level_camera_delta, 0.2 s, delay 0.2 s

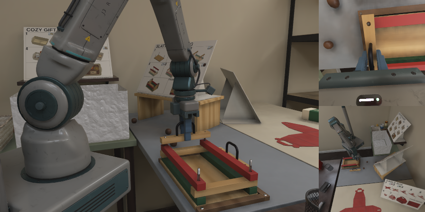R 81 258 777, 3 100 1, 30 0 -95, 21. Base. Camera 350, 0 20 98, 100 2 0

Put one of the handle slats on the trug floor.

R500502500499500501479 B500500500
